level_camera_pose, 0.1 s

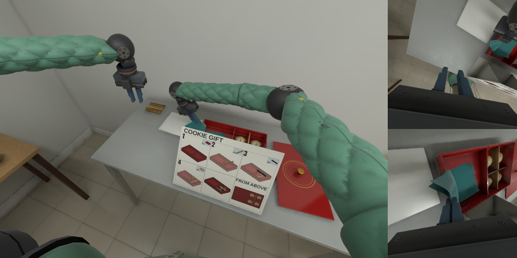R 10 642 675, 45 88 -18, 82 -48 -31, 2. L -245 414 572, 1 100 0, 99 -1 -14, 24. Base. Head 9 46. Camera 1565, 0 72 69, 100 0 0
R502661419545588482582452469002 L439604393501600500599499486024 B500500500 E500500

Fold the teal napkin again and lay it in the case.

R506660417535593487587463468000
